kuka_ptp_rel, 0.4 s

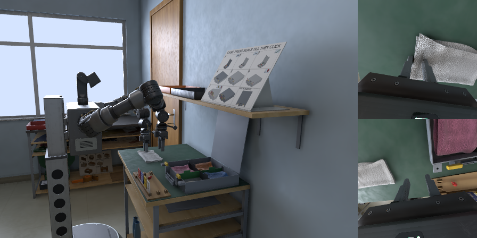R joints 126 31 -125 116 -59 22 -7, 481 -223 923, 0 7 -100, -2 -100 -7, 40. L joints 100 27 -111 109 -64 5 -9, 493 152 798, 0 -15 -99, 0 -99 15, 26. Torso joints 616. Base. Camera -53 -1699 1381, 40 90 -17, 91 -40 1

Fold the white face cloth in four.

R: PTP_REL {A1 -0.04, A2 -0.05, A3 -0.01, A4 -0.10, A5 0.00, A6 0.03, A7 -0.05}
L: PTP_REL {A1 -0.01, A2 -0.88, A3 -0.13, A4 -0.61, A5 -0.50, A6 0.22, A7 0.30}
L: GRIP(19.8)
